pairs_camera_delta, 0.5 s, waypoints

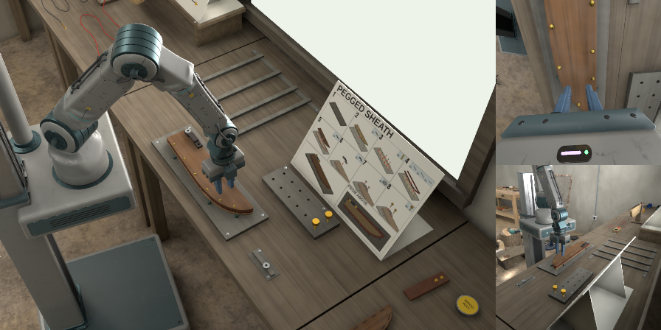R -65 60 1706, 1 66 75, 83 -42 36, 28. Base. Camera 2190, -1 -66 -75

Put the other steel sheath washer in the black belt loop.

position x=+58 y=+85 z=-76 rotation rx=-0.1 ry=+0.2 rz=+0.4 grip=+3 | base forward=+0 left=+0 turn_left=+0.0
